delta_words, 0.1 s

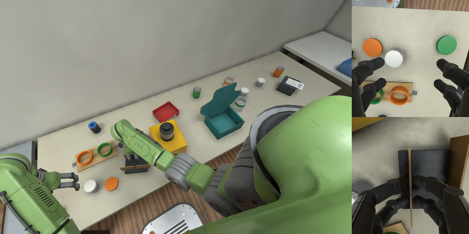R -224 802 335, 0 100 0, 11 0 -99, 5, tips 18 -10 146, 18 12 146, -18 12 146, -18 -12 146. L -450 666 124, 0 100 0, -88 0 -48, 79, tips 18 47 147, 18 -48 147, -18 -48 147, -18 48 147. Base. Camera 854, 0 81 59, 100 0 0

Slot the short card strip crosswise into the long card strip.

R left 1 up 22 close 5t500504500i500496500m500496500r500504500 L right 0 open 1t500500500i500500500m500500500r500500500 B500500500
